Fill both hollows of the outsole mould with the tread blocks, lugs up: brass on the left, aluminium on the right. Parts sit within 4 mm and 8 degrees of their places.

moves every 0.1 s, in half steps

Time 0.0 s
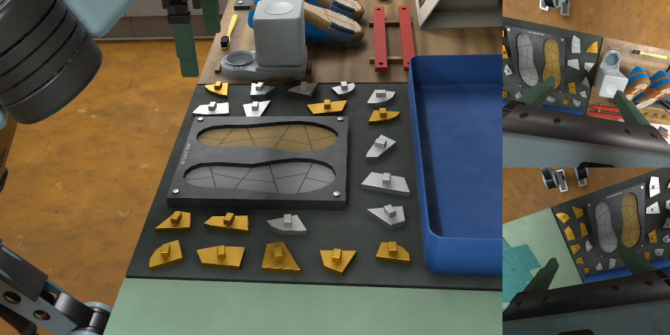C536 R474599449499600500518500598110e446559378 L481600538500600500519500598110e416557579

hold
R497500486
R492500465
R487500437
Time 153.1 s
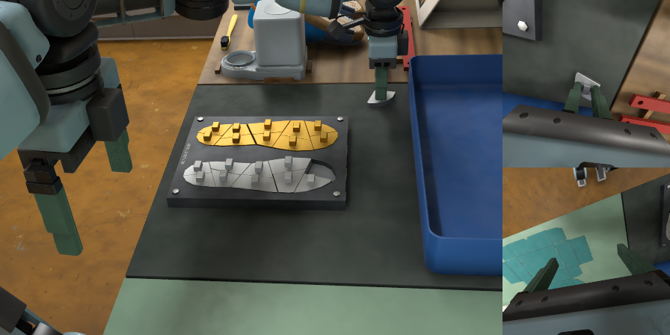C536 R454599373500600500523500597110e414566310 L545667525500600499513501599013e469603520

hold
hold
L500486500
L500458500
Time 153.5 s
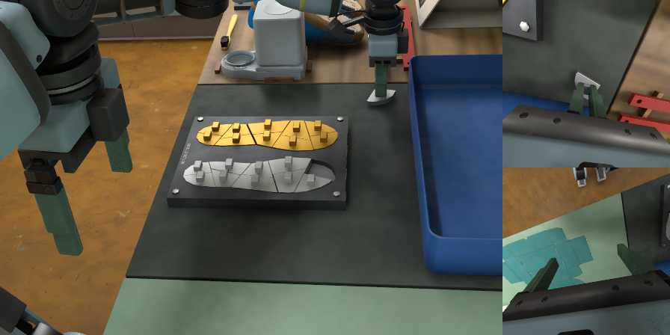C536 R454599373499600500523500597110e414566310 L545665525500600499514501599011e469603520

L494440489500492500500
L482442470500476500500
L470456449500460500500e475464551
L460476431500446500500e477470544
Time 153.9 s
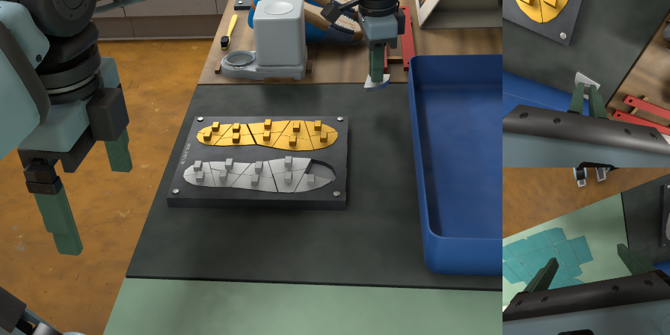C536 R454599373499600500523500597110e414566310 L541653517501600500492500600011e465595529

L454490420498438501500
L451496415498434501500
L450496413498432501500
L452498413498430501500
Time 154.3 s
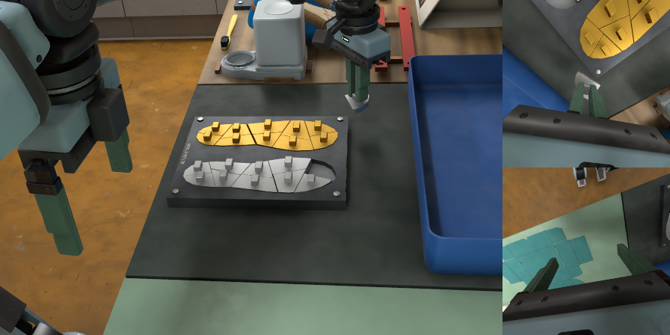C536 R454599373499600500523500597110e414566310 L530652499501600500445501584011e461593535

L452500413498432501500e503492497
L450504413501432502500e505486490
L450506413501430502500
L452506413498432501500
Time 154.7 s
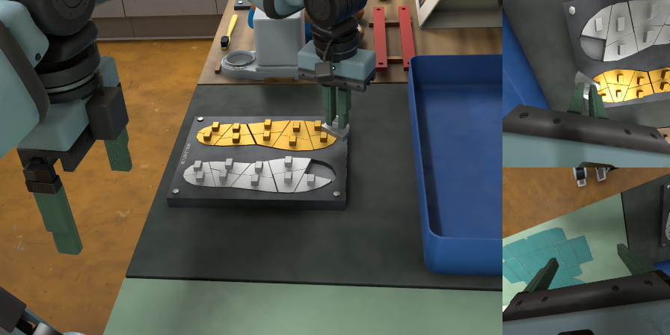C536 R454599373500600500523500597110e414566310 L519653480500600500411500546011e462590533

L455512422498438501500
L464508436498448501500
L475514458500464500500
L489526480e504502492
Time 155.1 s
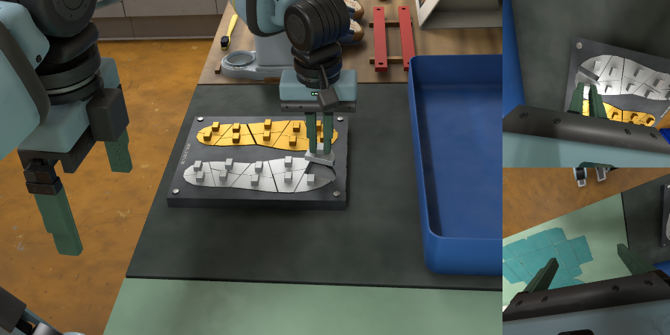C536 R454599373499600500523500597110e414566310 L512656468500600500401500515011e464591529

L499530496
L501516502
hold
hold
L500500500
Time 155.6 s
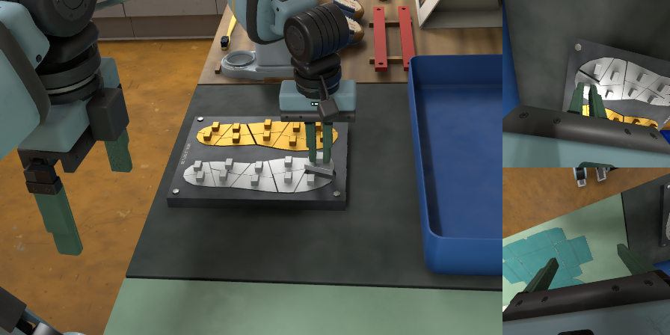C536 R454599373500600500523500597110e414566310 L512659468500600500401500515011e465592529

L500504500
L503508501
L503510501
L500510500
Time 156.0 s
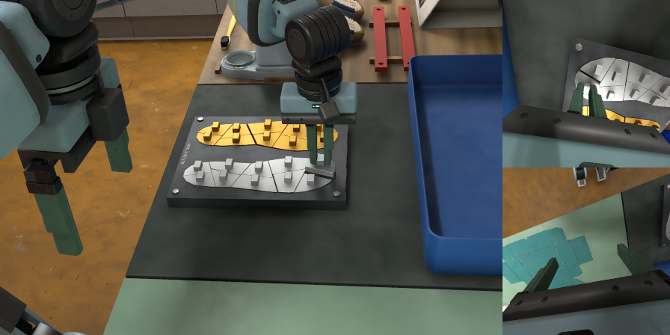C536 R454599373500600500523500597110e414566310 L512661468500600500401500515011e465593528

L500510500
L500510500
L502508499
L502508499
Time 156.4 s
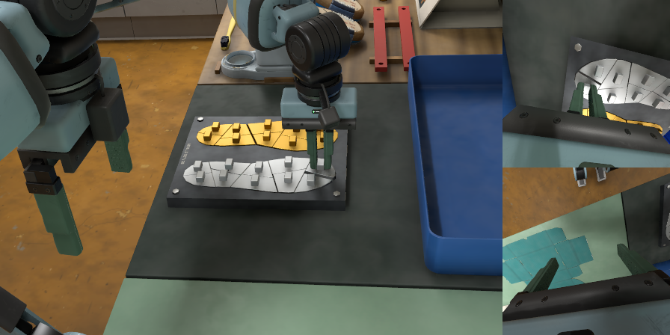C536 R454599373500600500523500597110e414566310 L512663468500600500401500515011e465594528

L500506500
hold
hold
L500502500500500500512
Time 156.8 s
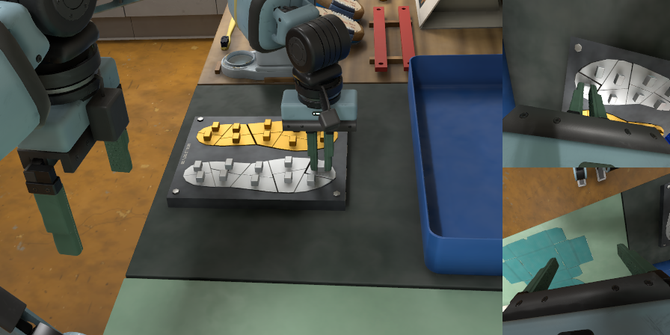C536 R454599373500600500523500597110e414566310 L512664468500600500401500515011e465594528

hold
hold
hold
L500486500
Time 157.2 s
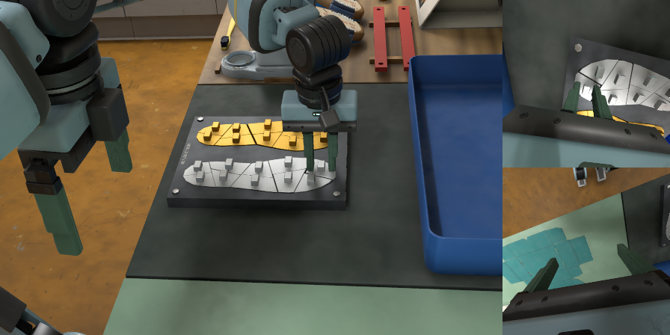C536 R454599373500600500523500597110e414566310 L512664468500600499401500515023e465594528

L500458500
L501438510
L499436530
L497442554e475472540
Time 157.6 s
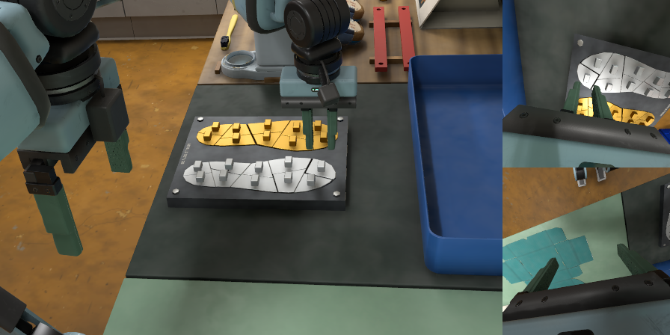C536 R454599373500600500523500597110e414566310 L512653471500600500401500515023e463590531

L496446575
L495450586
L496458590
L496466590
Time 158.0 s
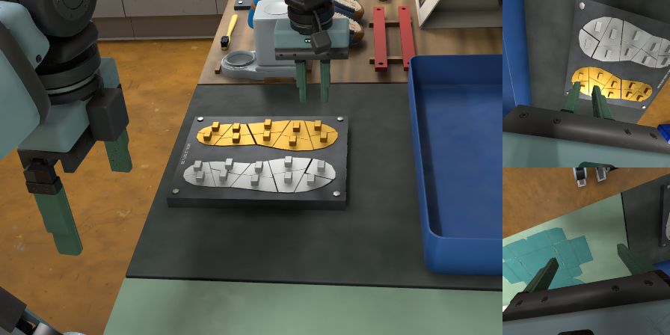C536 R454599373500600500523500597110e414566310 L511642489500600499401500515023e455587542

L496476590
L496484583
L498492568e468498530
L498496545500498500500
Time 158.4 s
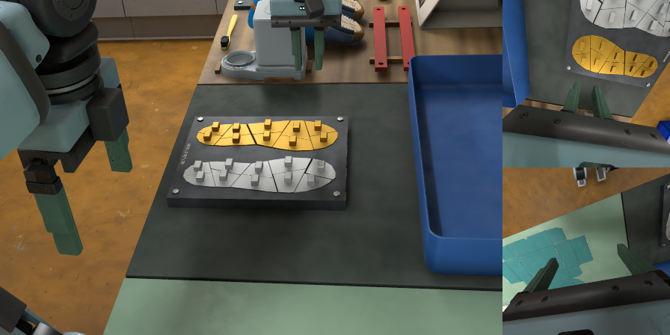C536 R454599373500600500523500597110e414566310 L511638507500600499401500515023e447587551

L500500519
hold
hold
hold
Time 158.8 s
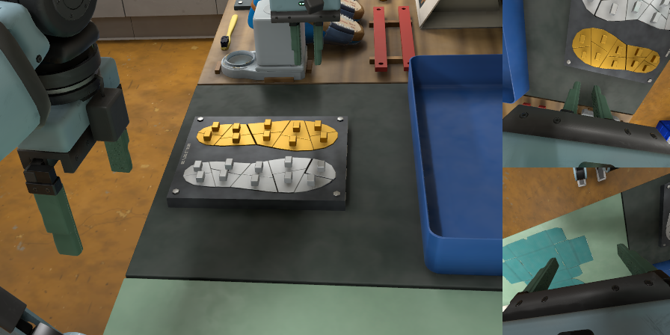C536 R454599373500600500523500597110e414566310 L511638509500600499401500514023e446587552

hold
hold
hold
hold
